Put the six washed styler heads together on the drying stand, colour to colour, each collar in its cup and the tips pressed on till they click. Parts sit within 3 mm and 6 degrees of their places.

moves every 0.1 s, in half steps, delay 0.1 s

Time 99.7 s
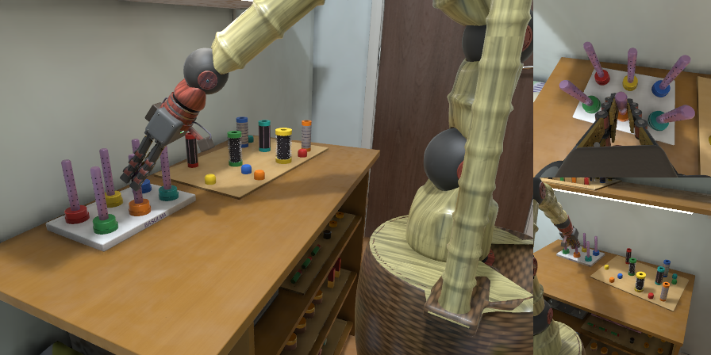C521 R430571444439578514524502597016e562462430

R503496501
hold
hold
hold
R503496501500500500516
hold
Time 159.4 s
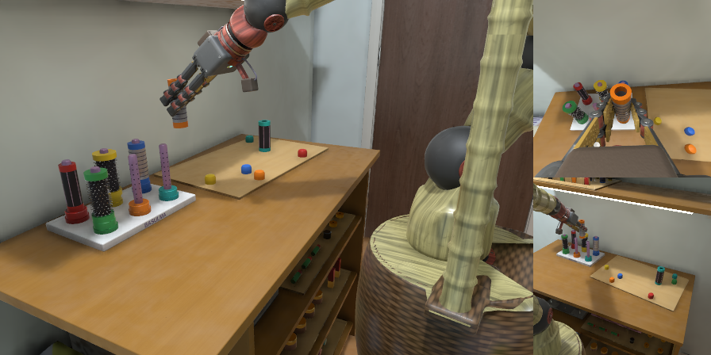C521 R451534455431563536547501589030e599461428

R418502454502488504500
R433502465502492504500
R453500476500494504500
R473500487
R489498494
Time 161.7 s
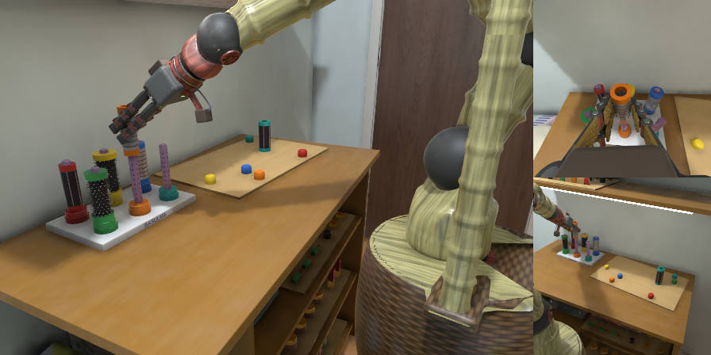C521 R430545444426561529537501593030e579465427

R504528500e484510498
R502542499e480512500
R503558501
R503568501
R504564500
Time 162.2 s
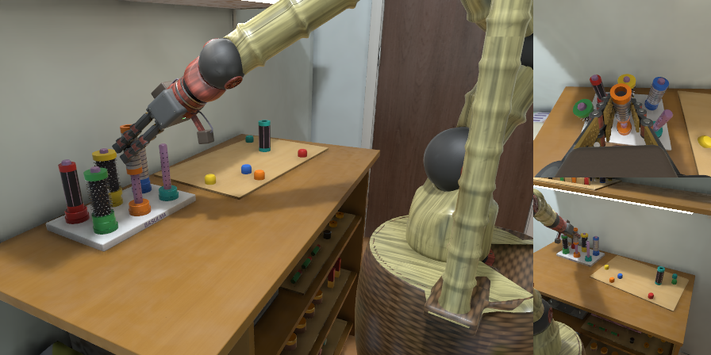C521 R430557444426561529537501593030e576469427

R504560500
R504548500
R503540501
R503526501
R503516501
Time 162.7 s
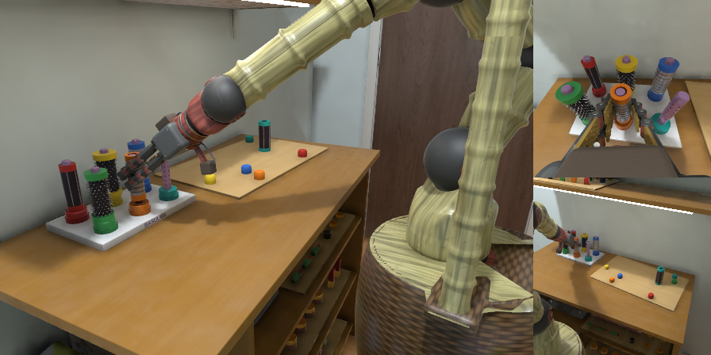C521 R430571444426561529537502593030e573478427

R504506500
hold
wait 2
R502498499500500500516
hold
hold
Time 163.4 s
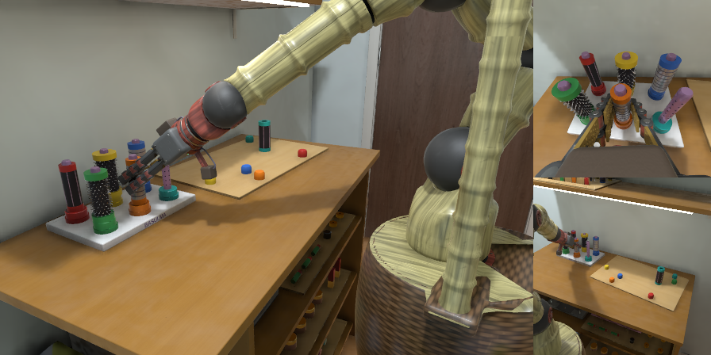C521 R430572444426560529537501593030e573480427

hold
hold
hold
hold
hold
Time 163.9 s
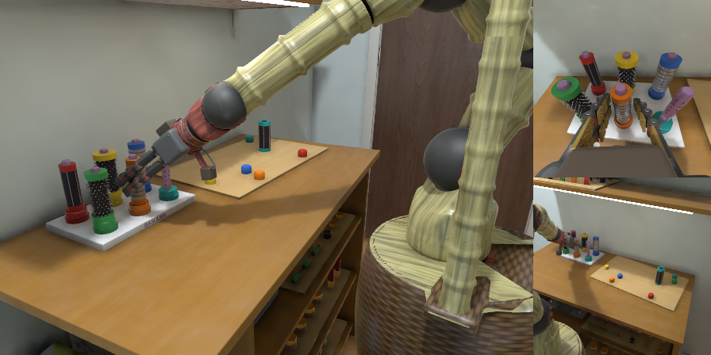C521 R430572444426560529537501593046e573480427

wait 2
R516490496
R531484491
R547476489
R559472490500500500513
R572468496
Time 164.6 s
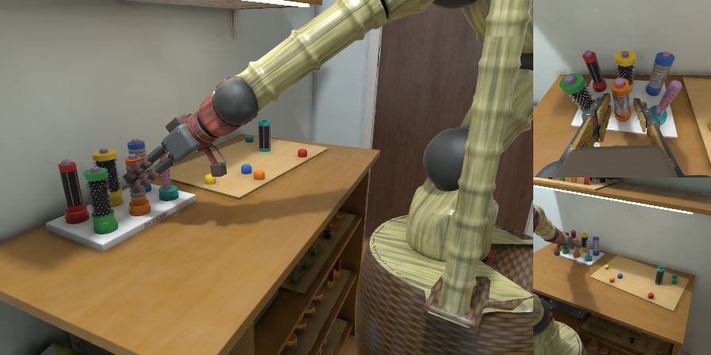C521 R437570442425560529537502593046e579479427

R584464504499502498500
R594460521499506498500
R599462539499510498500
R596466557501516497500
R589468571500520496500
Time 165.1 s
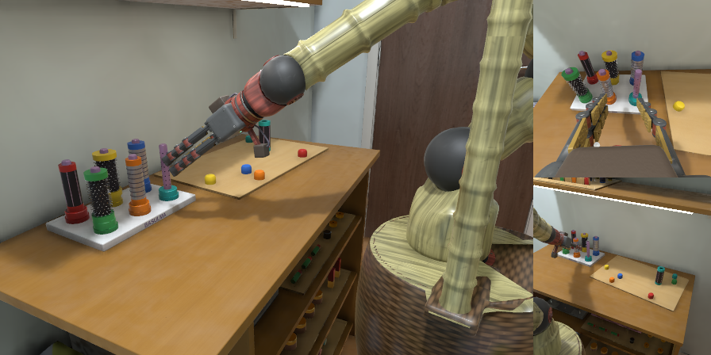C521 R461560448427560533542502591059e605473428

R581472583500522496500
R573474591498524496500
R569478597499528498500
R562478602501530497500
R558482606501530497500
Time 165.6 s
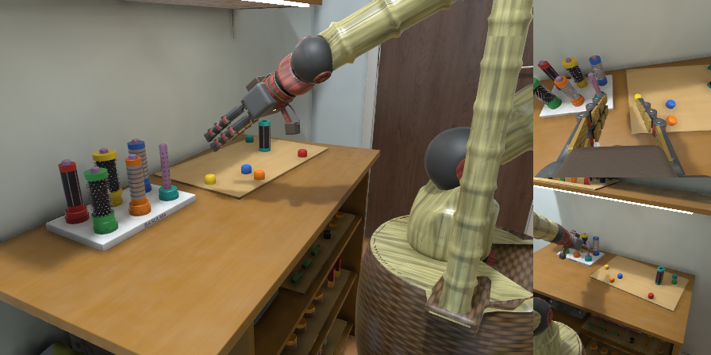C521 R478555468435562545558502581059e616470425

R552486608498530496500
R548488610498530496500
R545492611501530497500
R541494613501528497500
R540496616501528497500
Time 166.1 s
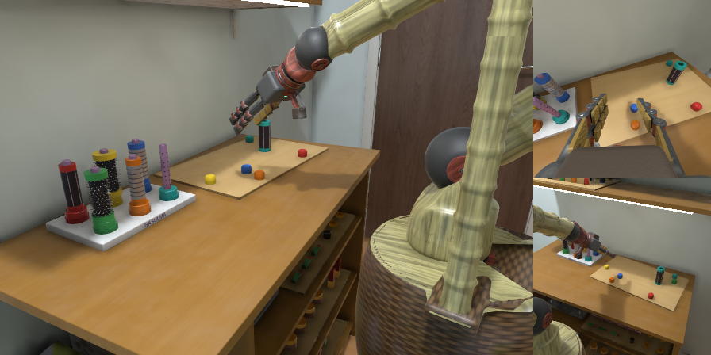C521 R489553495449564558576501565059e614468420

R537498614499526498500
R536504615499526498500
R529504616500524500500
R526506617502522499500
R521508617502520499500
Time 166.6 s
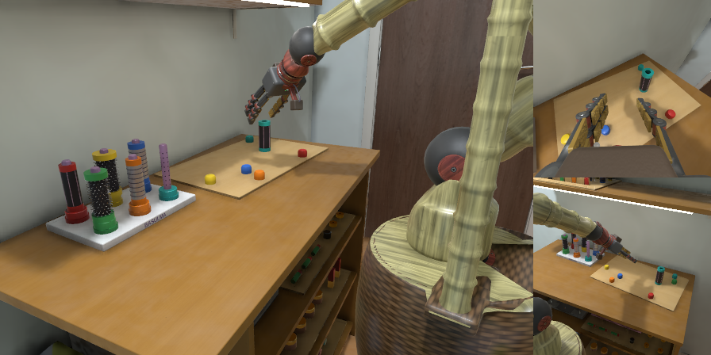C521 R497554527464565567589501546059e598466424

R518510616502520499500
R511510615502518499500
R507510610500514500500
R501510595500510500500
R498508577502508499500
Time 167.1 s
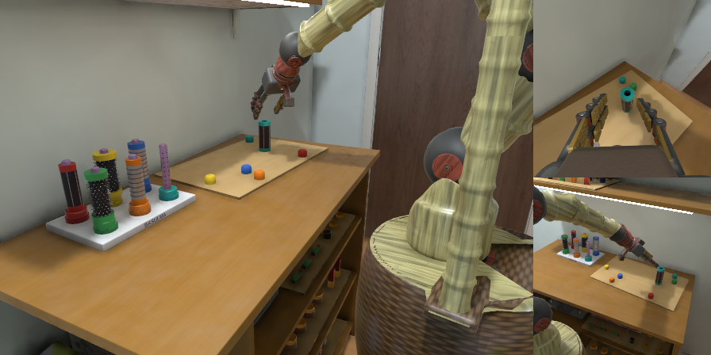C521 R499557553473566570594501535059e585467435

R496502552
R498498531503504501500
R500496515
hold
hold
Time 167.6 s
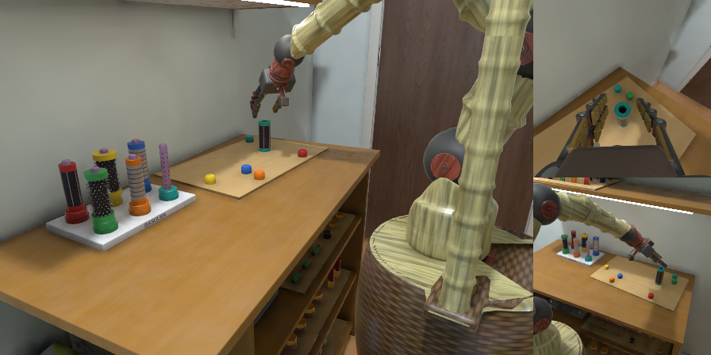C521 R498558563476565572595500532059e579468443

R502498499
hold
hold
R502498499
R501498497
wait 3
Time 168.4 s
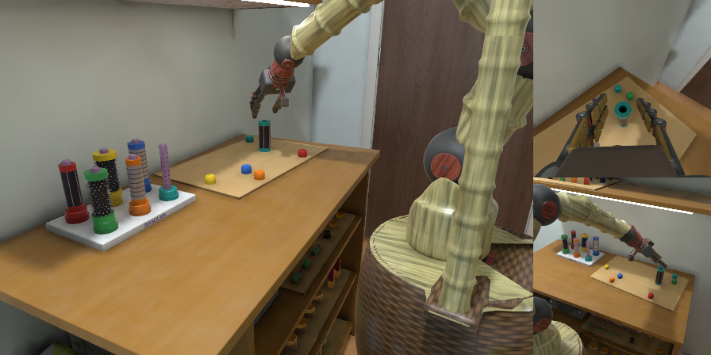C521 R498558562476565572595500532059e579469443

R503508501
R501524502
R500546504
R499560507
R501568508
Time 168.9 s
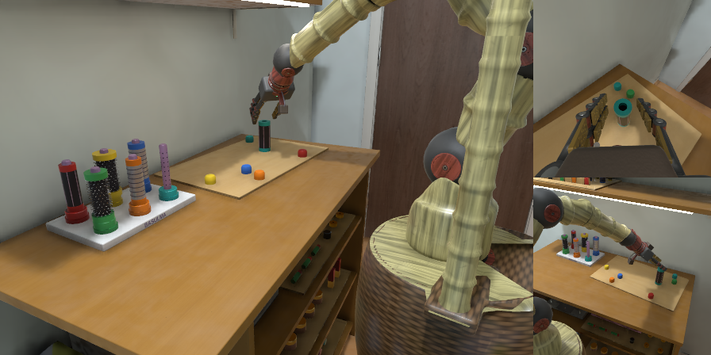C521 R498567563476565572595500531059e576473446

R500564506
R502550504
R501536502500500500467
R501518502
R500510500
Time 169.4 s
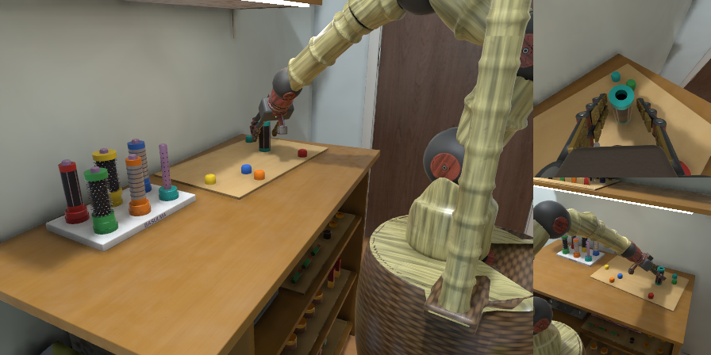C521 R497579565476566572595500531059e574480448

hold
R502498499
hold
hold
hold
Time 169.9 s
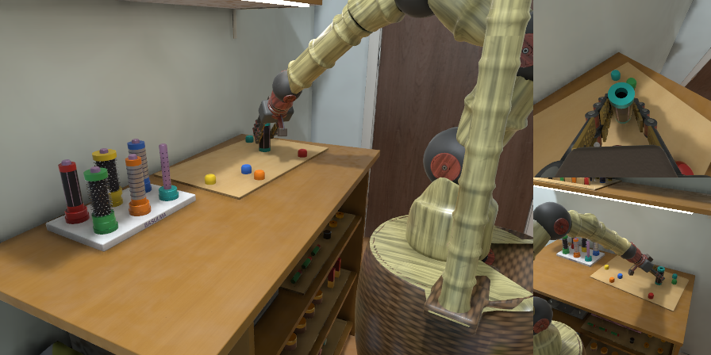C521 R497580565476566572595500531039e574481449

hold
hold
hold
R501490491500498500500
R499484483
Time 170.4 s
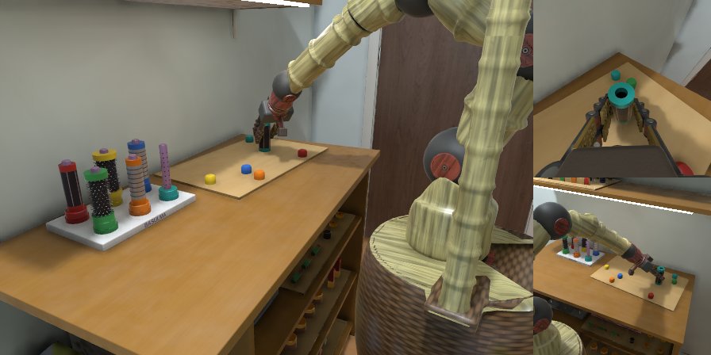C521 R497580565476566572595500532038e574481449

R498478475500498500500
R495480474500496500500
R494480474500496500500
R493480473500496500500
R491480473500496500500
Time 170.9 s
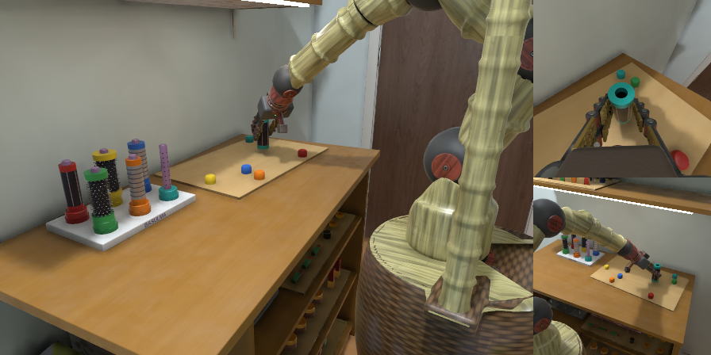C521 R496576559474565571594500534038e576479445

R491480473498496501500
R491480473498496501500
R489478470500494500500
R486472461500492500500
R478462448500492500500
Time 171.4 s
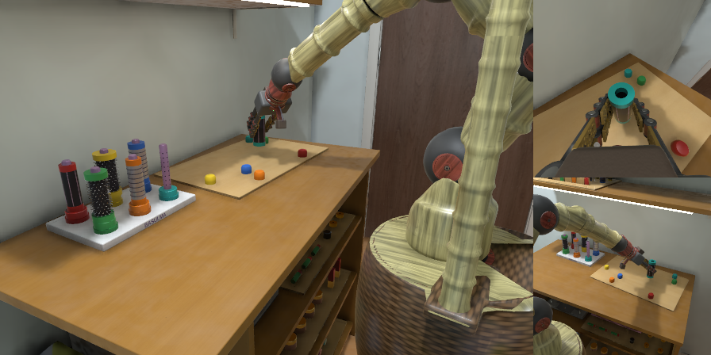C521 R493571551471565570592500538038e579475441

R469450431498488501500
R462444414497484499500
R458440409497482499500
R458440409499482498500
R456440410498482501500
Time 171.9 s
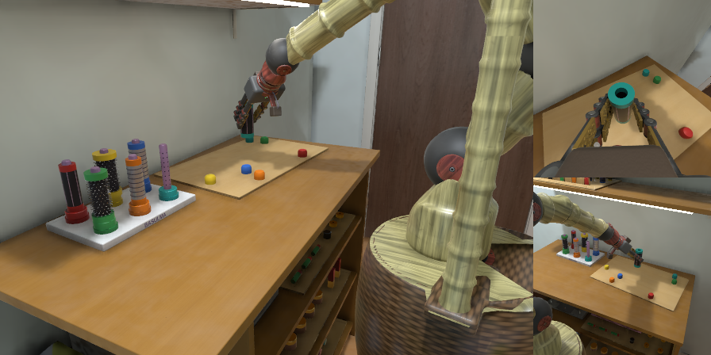C521 R484558532463566566587500549038e585469433

R456440410498482501500
R452438412498480501500
R448438413500480500500
R445440415501478502500
R440446415502478504500
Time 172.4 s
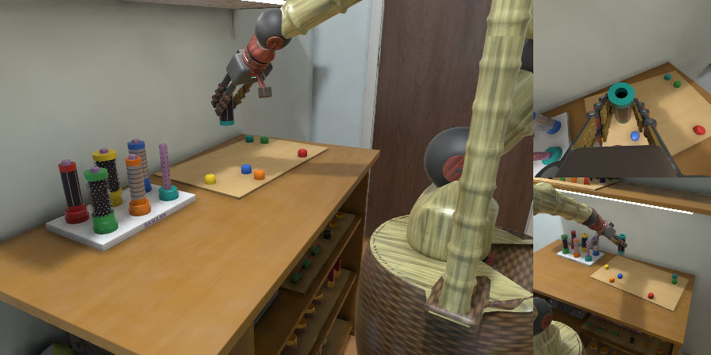C521 R471543509453566559578499563038e593463428

R438454413502478504500
R438462409501478502500
R439472406498476501500
R437482403498474501500
R440490404498476501500
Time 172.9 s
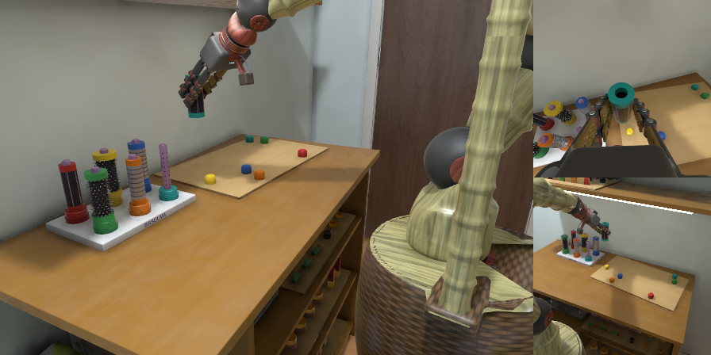C521 R455534486442565550565499576038e593461428

R443494407498478501500
R452498418497480499500
R463500433497484499500
R475500456498488501500
R485498474498492501500
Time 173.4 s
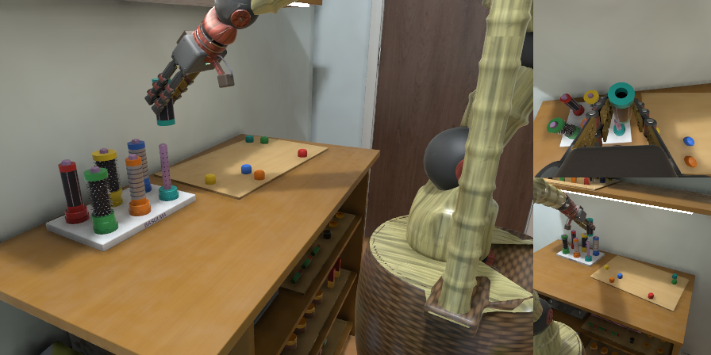C521 R443534465435566539551500586038e588460428

R494498490
hold
hold
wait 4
R505496502
hold
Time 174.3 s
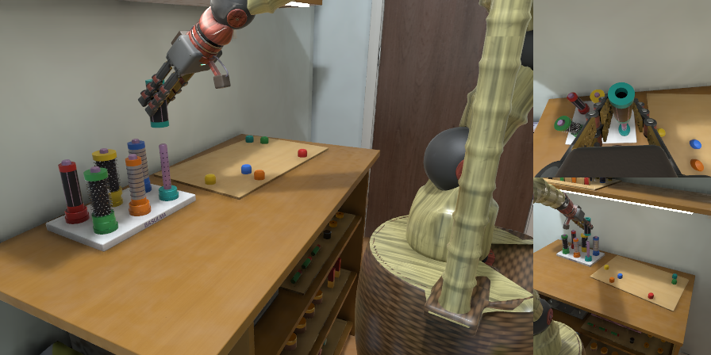C521 R441534463434566537549500587038e586460429

hold
hold
R502506499
R503516501
R503532501
R503538501
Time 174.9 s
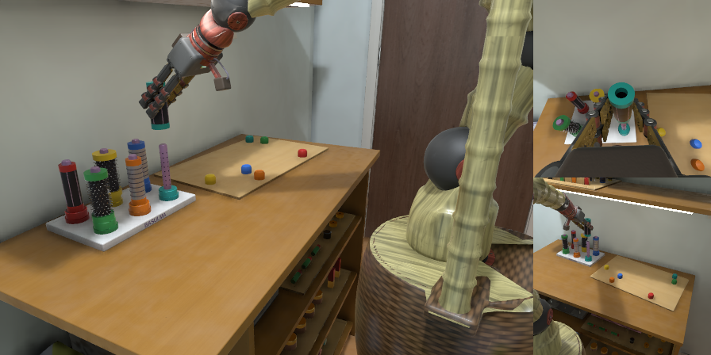C521 R441536463435566537549500587038e586461429

R503540501
R503530501
R504524500
R504520500
R504528500
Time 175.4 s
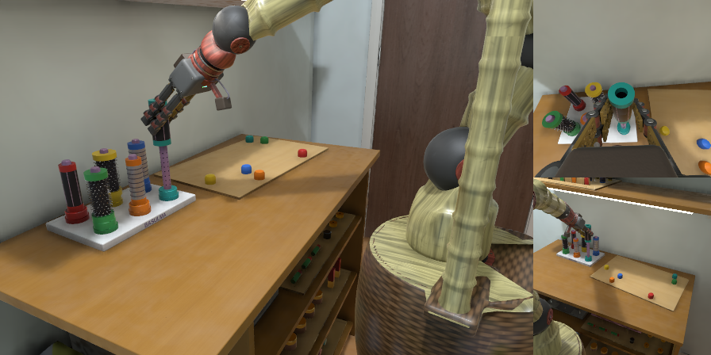C521 R441546463434566537549500587038e584463429

R502542499
R502558499
R504566500
R504566500
R504560500
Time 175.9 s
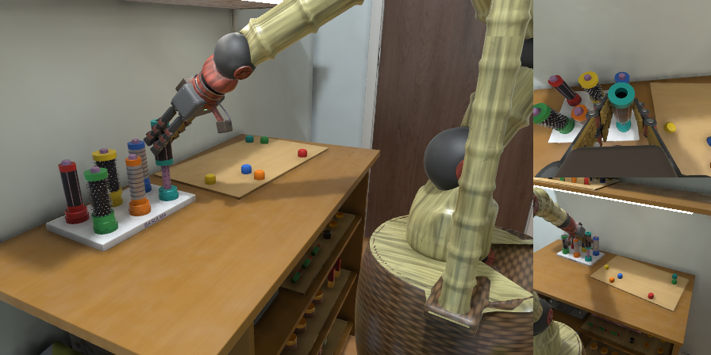C521 R441560463435566537549500587038e580470429

R504550500
R504538500
R503526501
R502516499
hold
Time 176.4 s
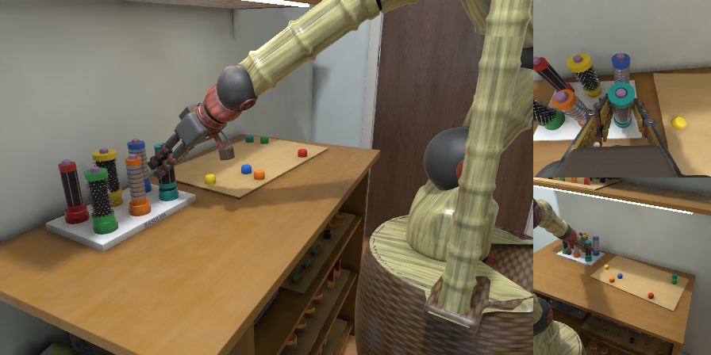C521 R441571463434566537549500587038e578475429

hold
R503498501
hold
R503498501500500500516
hold
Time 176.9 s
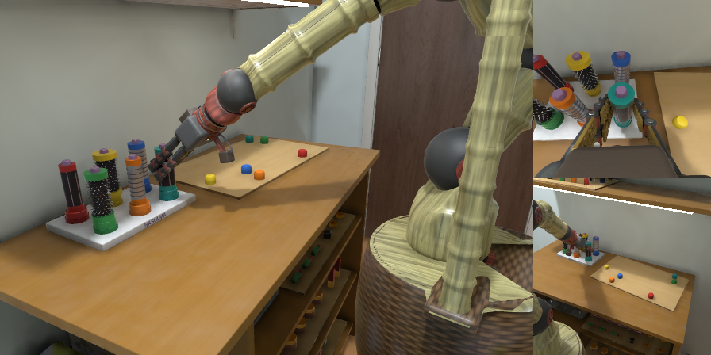C521 R441572463434566537549500587038e577476429

hold
hold
hold
hold
hold
hold
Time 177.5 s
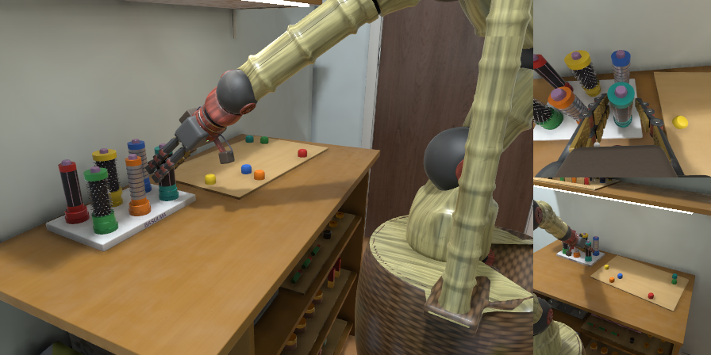C521 R441572463435566537549500587054e577476429

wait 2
R515494494
R531492485
R551490476500498500500
R564488471500498500495
R582490474
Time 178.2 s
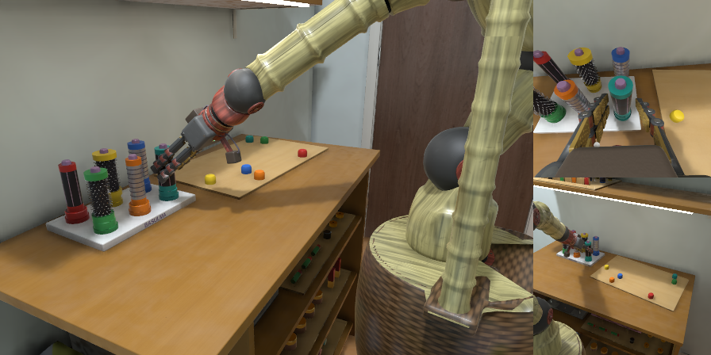C521 R446571461434566537549500587054e583475429

R596492481500502500500
R604498500500506500500
R604502521499512498500
R602506546499520498500
R599506560499524498500
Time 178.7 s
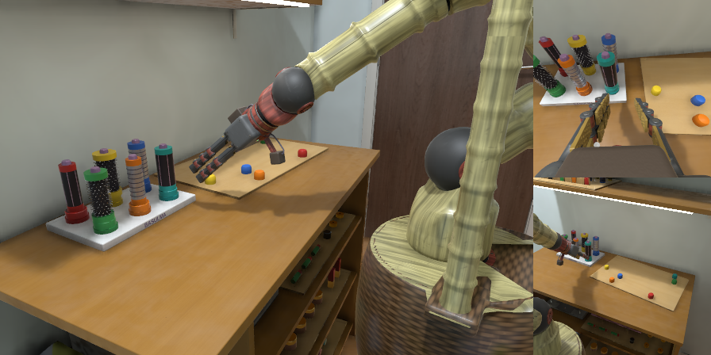C521 R470571458435565539551500586049e606476427

R595506571499526498500
R591504577498528496500
R587506583501532497500
R584504586501532497500
R581506590502534499500
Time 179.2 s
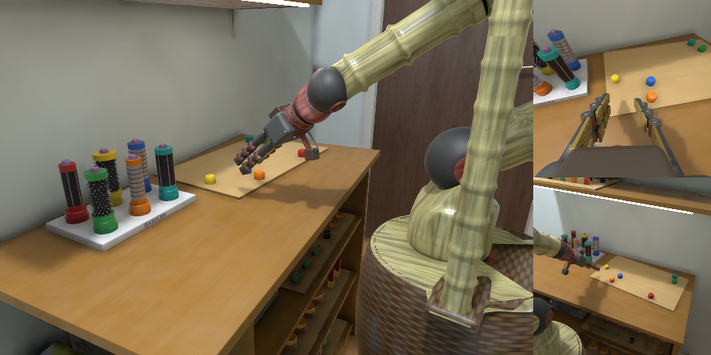C521 R493573476445566551569501572049e621479422

R578504593502534499500
R571506596502534499500
R566504600503532501500
R559506603503530501500
R556506607504528500500
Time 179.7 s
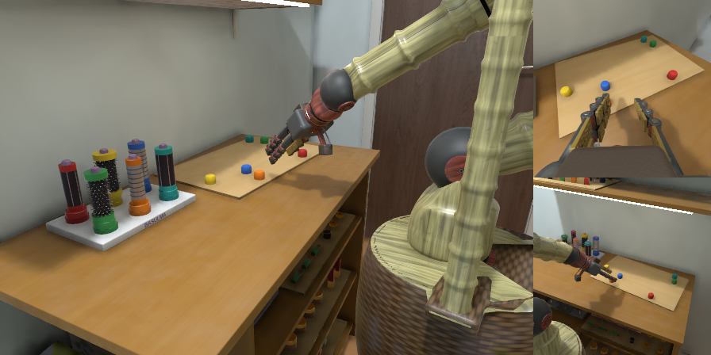C521 R511575499461566565586501551049e620481414

R550504609504528500500
R546504609504526500500
R543502608502524499500
R542502604502520499500
R534500592502516499500
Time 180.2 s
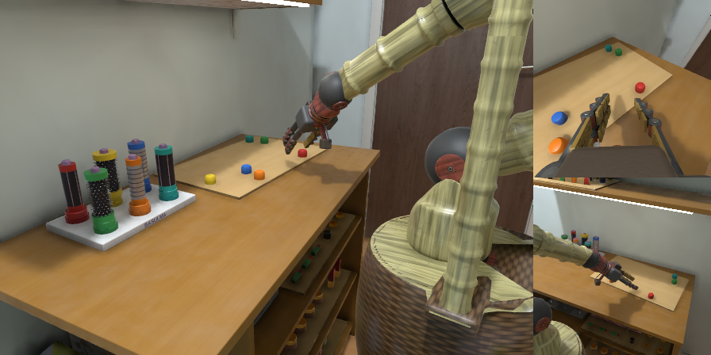C521 R523577526476565573595500531049e607482415

R528500573502514499500
R519498551
R513498531501506502500
R506498515
hold
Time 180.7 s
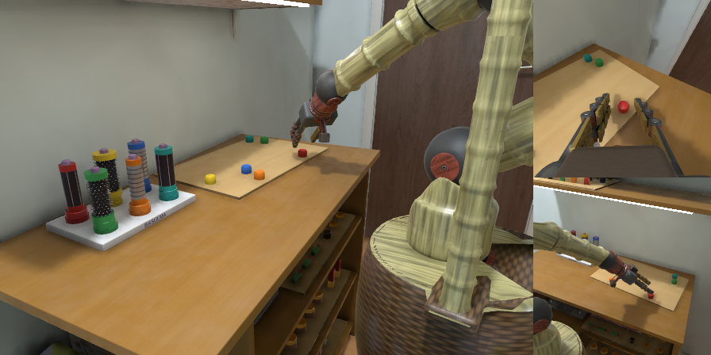C521 R528578543484565575598500522049e598482422

hold
R503496501
hold
R501504502
R500512504
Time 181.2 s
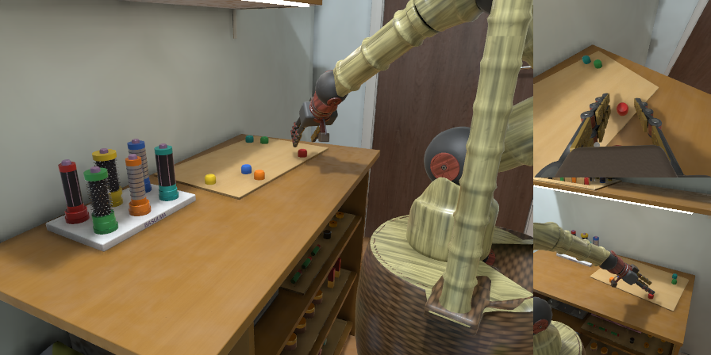C521 R528578544484564575598500521049e598482422

R499522509
R500528511e485512517
R501528508e484510518
R501524508500500500467e485506517
R500514506e491502515
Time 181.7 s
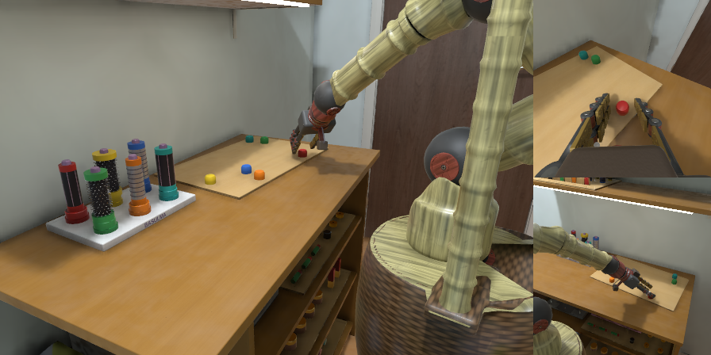C521 R528585546484564575598500521049e594485426

R502508504e493500509
Re495500504
hold
hold
hold
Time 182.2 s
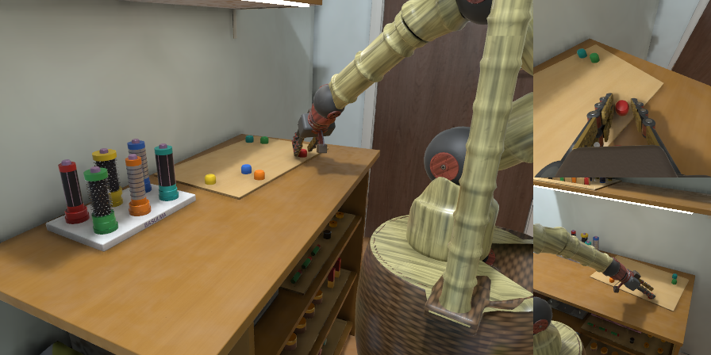C521 R528586547484564575598500521031e593485427

hold
hold
hold
R499498498
hold
